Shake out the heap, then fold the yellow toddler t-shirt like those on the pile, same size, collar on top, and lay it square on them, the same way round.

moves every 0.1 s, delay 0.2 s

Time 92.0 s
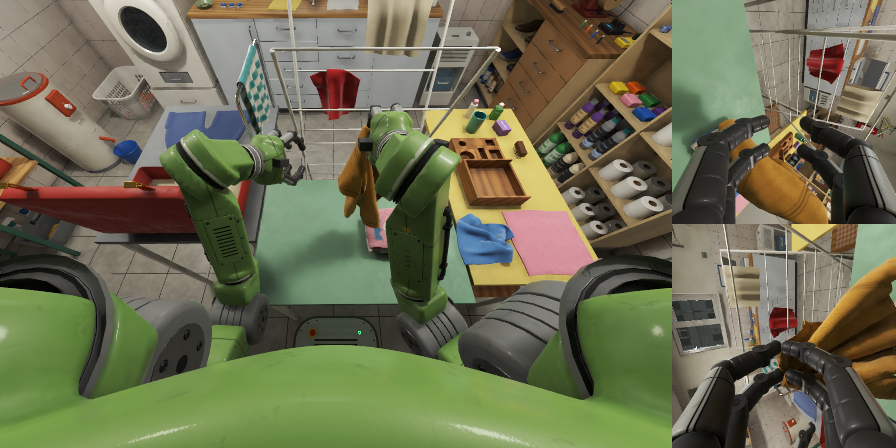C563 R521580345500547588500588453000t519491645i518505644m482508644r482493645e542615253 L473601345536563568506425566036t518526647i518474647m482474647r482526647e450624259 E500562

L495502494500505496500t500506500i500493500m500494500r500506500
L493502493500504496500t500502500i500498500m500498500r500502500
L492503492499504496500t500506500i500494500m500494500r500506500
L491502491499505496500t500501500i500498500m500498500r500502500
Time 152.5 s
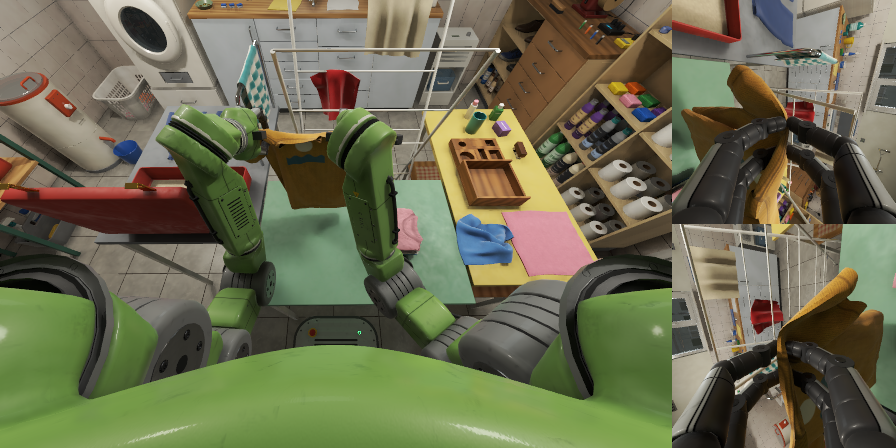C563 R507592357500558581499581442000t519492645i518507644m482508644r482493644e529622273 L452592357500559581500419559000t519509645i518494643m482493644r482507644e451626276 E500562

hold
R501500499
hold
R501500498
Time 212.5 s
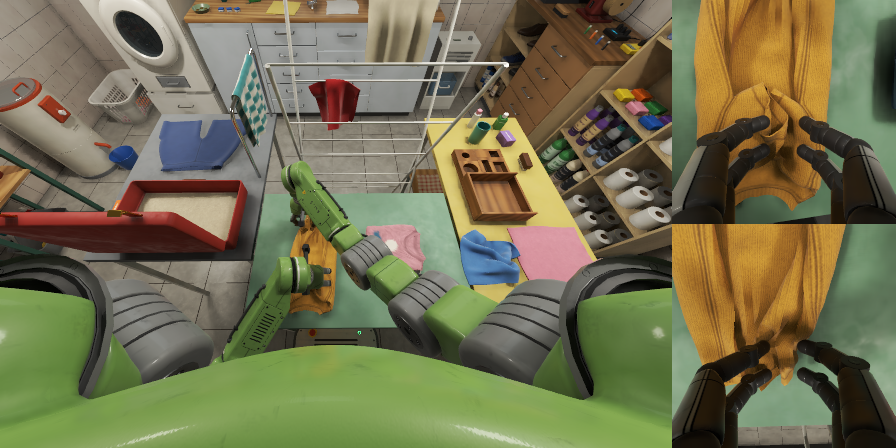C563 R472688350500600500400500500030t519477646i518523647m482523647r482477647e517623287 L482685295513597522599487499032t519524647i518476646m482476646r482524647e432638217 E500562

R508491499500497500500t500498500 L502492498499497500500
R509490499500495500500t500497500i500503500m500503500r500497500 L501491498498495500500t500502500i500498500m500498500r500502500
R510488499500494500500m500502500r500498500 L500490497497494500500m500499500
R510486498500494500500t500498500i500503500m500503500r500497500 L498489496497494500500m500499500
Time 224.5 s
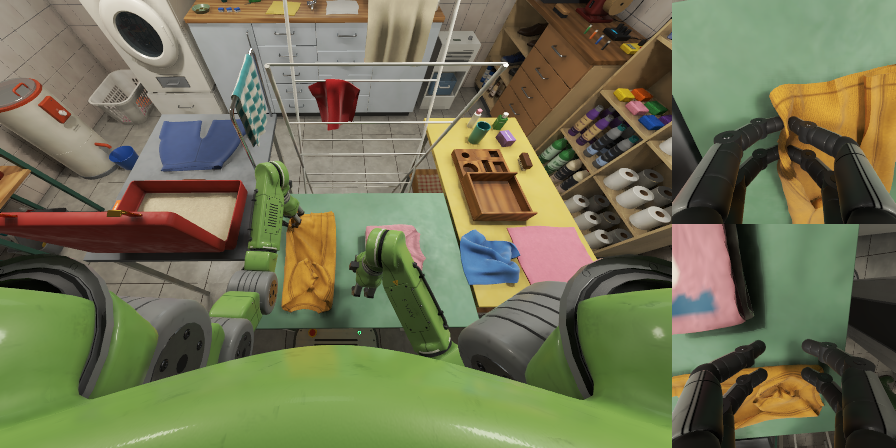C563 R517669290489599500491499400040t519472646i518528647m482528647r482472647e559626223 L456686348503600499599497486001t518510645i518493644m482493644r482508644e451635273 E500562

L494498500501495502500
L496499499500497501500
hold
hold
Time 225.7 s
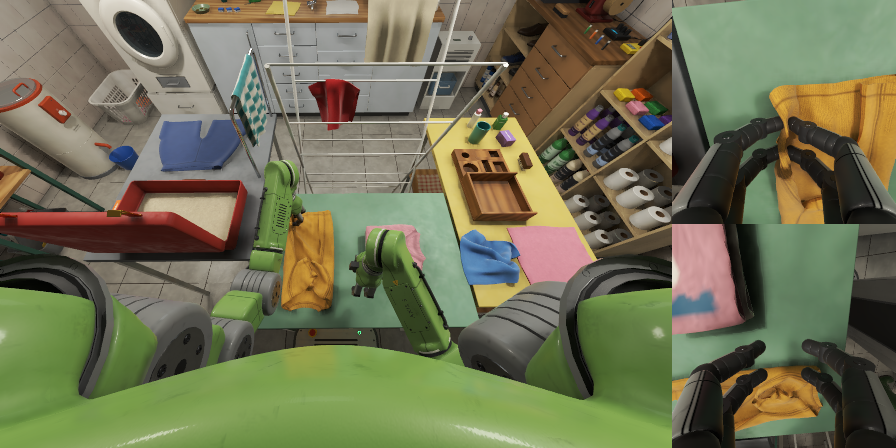C563 R517669290489599500491499400040t519472646i518528647m482528647r482472647e559626223 L458684349492600500600508495001t518510645i518493644m482493644r482508644e453634273 E500562

L508499500500499505500
L508499499501499505500
L508501499501499506500
L508502499500498506500
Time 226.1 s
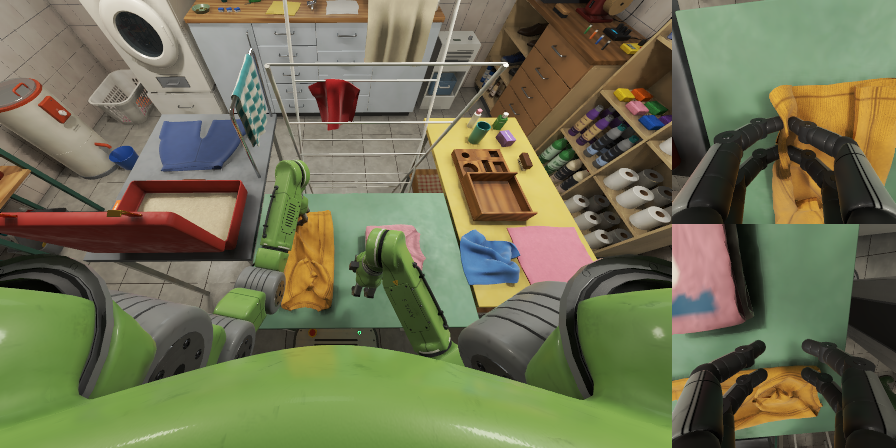C563 R517669290489599500491499400040t519472646i518528647m482528647r482472647e559626223 L460683349485599500599515497001t518510645i518493644m482493644r482508644e455634274 E500562

L508503499500498506500
L507503499501499506500
L506503499501499506500
L505504499500499505500
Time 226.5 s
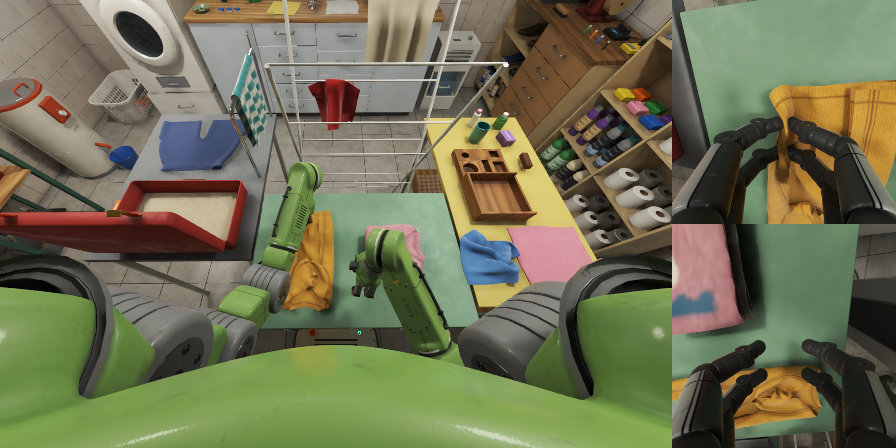C563 R517669290489599500491499400040t519472646i518528647m482528647r482472647e559626223 L464685349475597500597525499001t518510645i518493644m482493644r482508644e458633275 E500562

L504504499500499505500
L504504499500500505500
L504504499500500504500
L503505499500500504500
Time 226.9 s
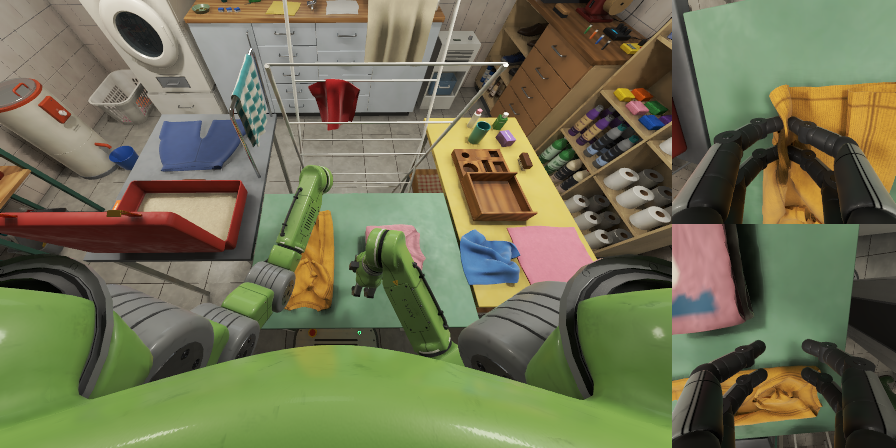C563 R517669290489599500491499400040t519472646i518528647m482528647r482472647e559626223 L466687349468595500595532500001t518510645i518493644m482493644r482508644e461633276 E500562

L502505500501500504500
L501503499501500503500
hold
hold
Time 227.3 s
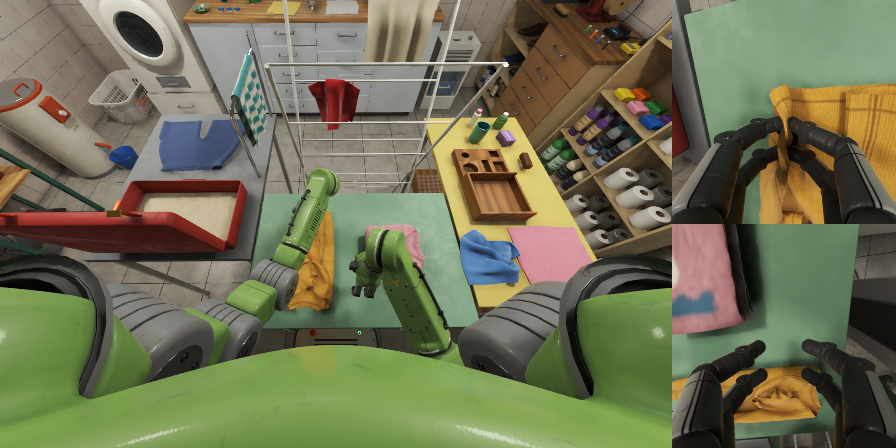C563 R517669290489599500491499400040t519472646i518528647m482528647r482472647e559626223 L466689349463593500593537500001t518509645i518493644m482493644r482508644e462633277 E500562

hold
L499500499
L498501499
hold
Lt500480490i500528483m500528484r500473485
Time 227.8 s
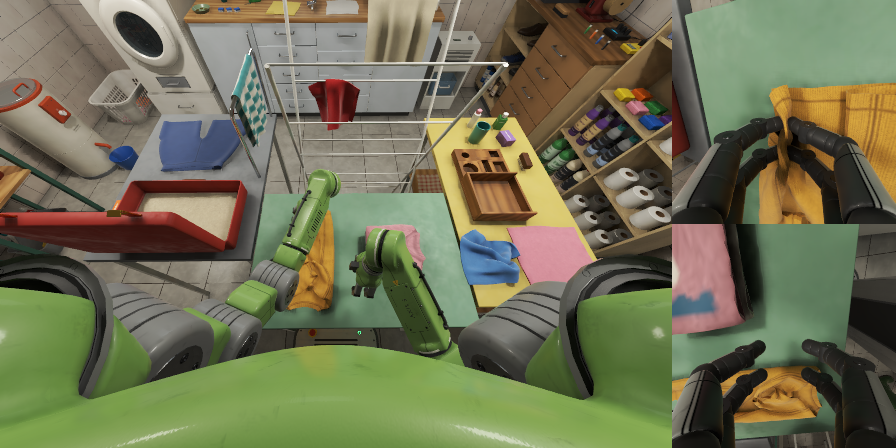C563 R517669290489599500491499400040t519472646i518528647m482528647r482472647e559626223 L466689349462593500593538500001t518509645i518493644m482493644r482508644e462633277 E500562

L500500499500500499500t500483492i500525486m500524487r500477488
L500500499500500498500t500484492i500523487m500523488r500478489
L500499499500500497500t500489494i500517491m500516492r500484492
L501499500500500497500t500498499i500503498m500503499r500497499
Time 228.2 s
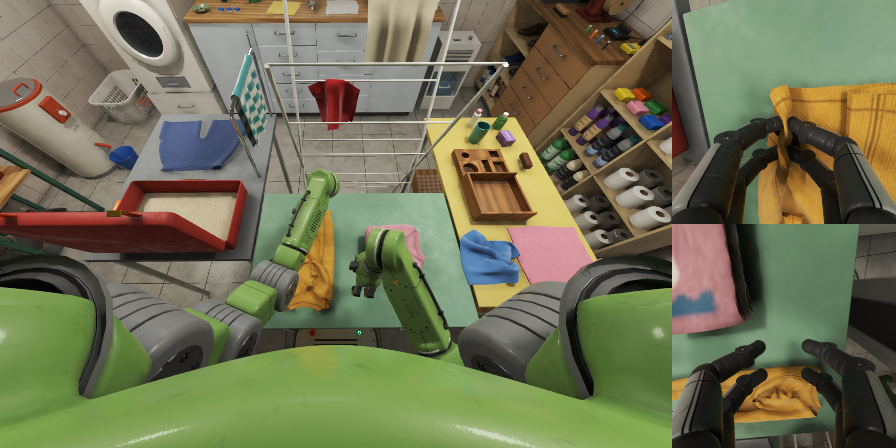C563 R517669290489599500491499400040t519472646i518528647m482528647r482472647e558626223 L466689349463593500593537500001t518509645i518492645m482493644r482508644e462633277 E500562

L501498500500500497500t500506501i500492501m500492502r500507502
L502498499500500497500t500506502i500492502m500492502r500508502
L502498499500500497500t500510502i500487502m500487502r500512502
L502498499500500497500t500504501i500494501m500494501r500505501
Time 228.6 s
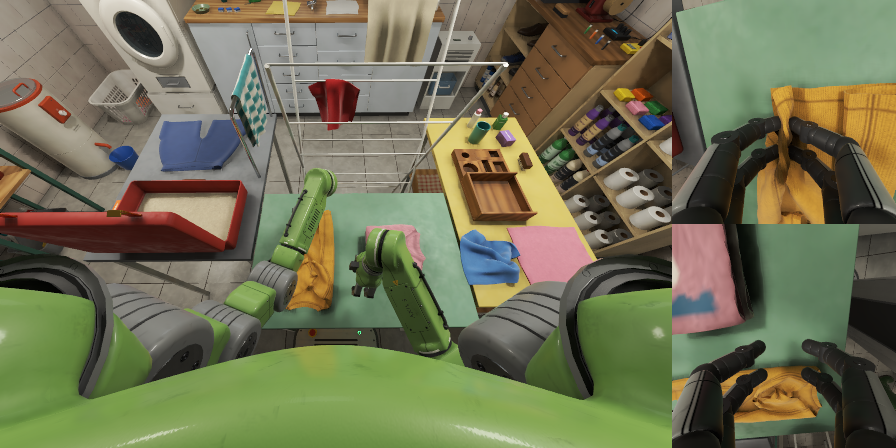C563 R517669290489599500491499400040t519472646i518528647m482528647r482472647e559626223 L467689349467595500595533500008t518513646i518489645m482489645r482511645e461633276 E500562

L503498499500500497500t500506500i500494500m500494500r500506500
L503498499500500497500t500502500i500498500m500498500r500502500
L503497499500500497500t500503500i500497500m500497500r500504500
L504496499500500496500
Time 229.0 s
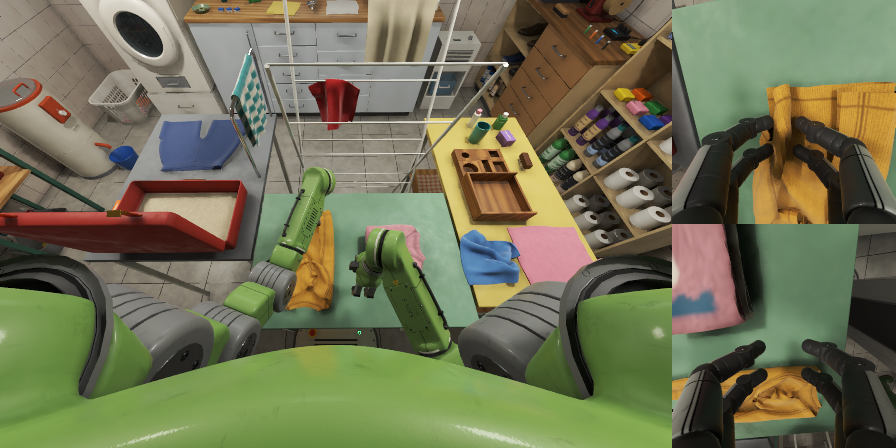C563 R517669290489599500491499400040t519472646i518528647m482528647r482472647e559626223 L468688349472596500596528500026t518521647i518479647m482479647r482520646e461633276 E500562

L505494499500500495500t500502500i500498500m500498500
L505493499500500495500t500502500i500498500m500498500r500502500
L503492499500500496500
L502492498500499496500t500502500i500498500m500498500r500502500
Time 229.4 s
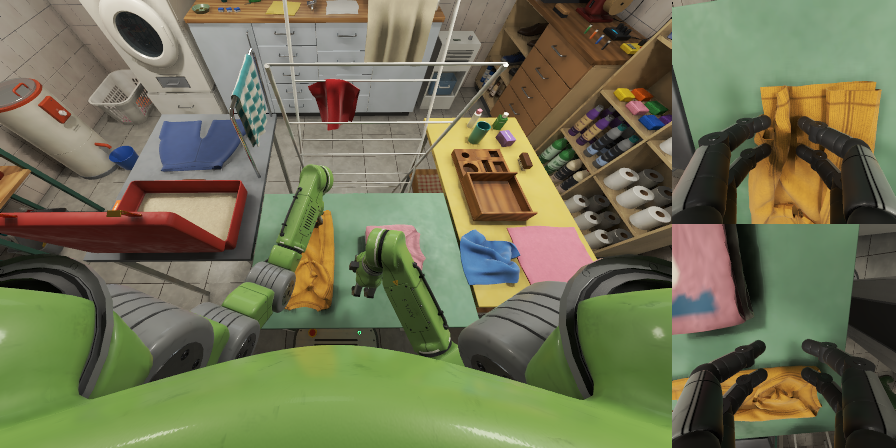C563 R517669289489599500491499400040t519472646i518528647m482528647r482472647e559626223 L470686349478598500598522500029t518523647i518477647m482478647r482523647e460633276 E500562

L500490497501493495500
L498488496502488494500m500498500
L496486493502485494500i500499500r500501500
L494485491501484495500t500501500i500499500r500501500
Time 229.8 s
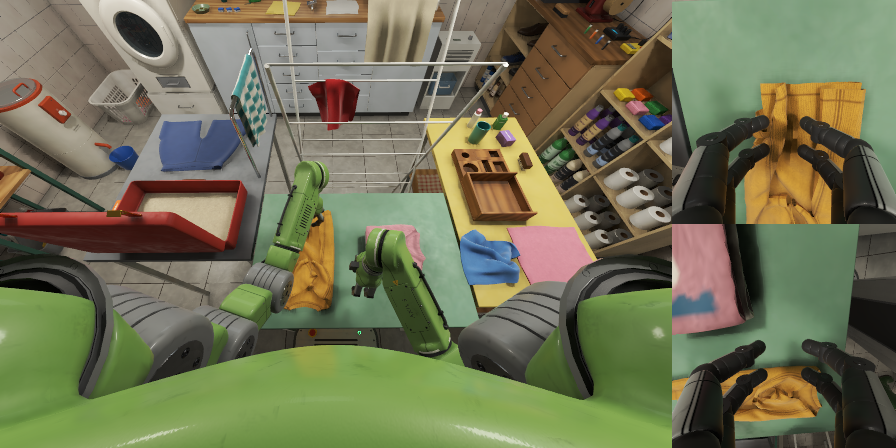C563 R517669289489599500491499400040t519472646i518528647m482528647r482472647e558626223 L471682348485599500599515507033t518525647i518475647m482476647r482524647e459633275 E500562

L494486489501485495500i500499500r500501500
L494488488501485495500i500499500m500499500r500501500
L493490487501484496500
L493492487500484498500
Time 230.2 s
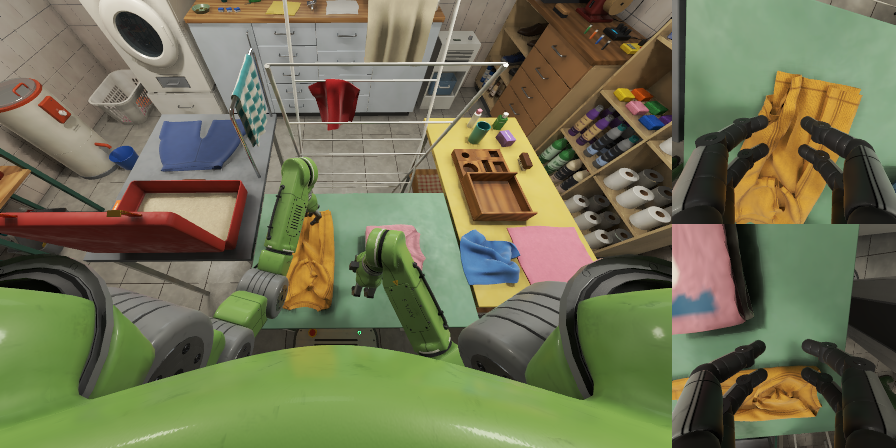C563 R517669290489599500491499400040t519472646i518528647m482528647r482472647e559626223 L469677344493600500595507529035t518526647i518475647m482474647r482525647e457633272 E500562

L493493485500484499500
L492493483500484499500t500501500i500499500m500499500r500501500
L491494480500484499500
L490494479500484499500i500499500r500501500
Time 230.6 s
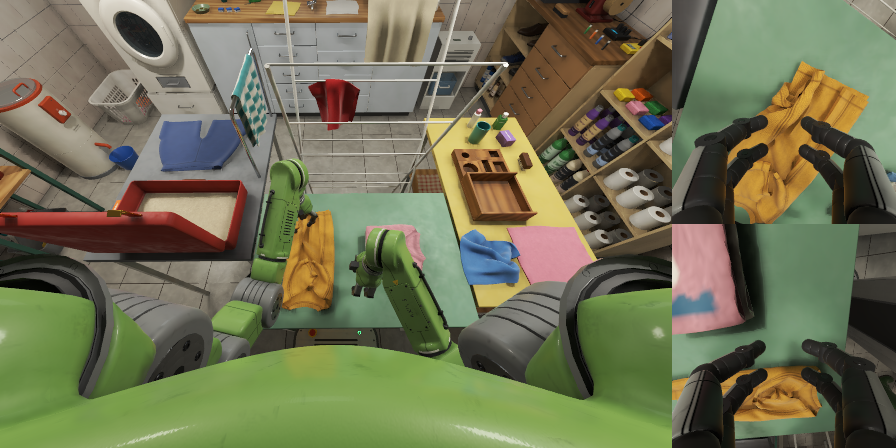C563 R517670290489599500491499400040t519472646i518528647m482528647r482472647e559626223 L466673339497600500586503552036t518526647i518474647m482474647r482526647e454634267 E500562

L489494477500484499500
L488495475500484499500t500501500i500499500r500501500
L488496474499484499500
L487497473499484499500m500499500r500501500
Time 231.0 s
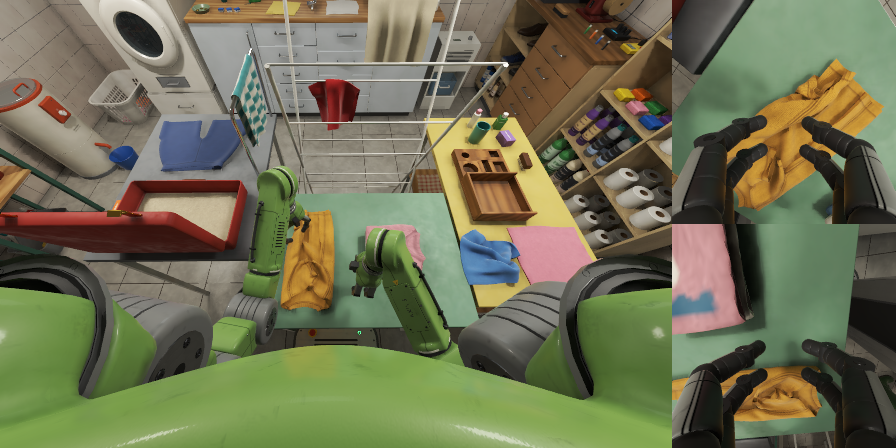C563 R517669290489599500491499400040t519472646i518528647m482528647r482472647e559626223 L462671329498600500570501571038t518527647i518473647m482473647r482527647e452635259 E500562

L486498472500484500500
L487499472500485500500
L492500482
L498500494499497500500
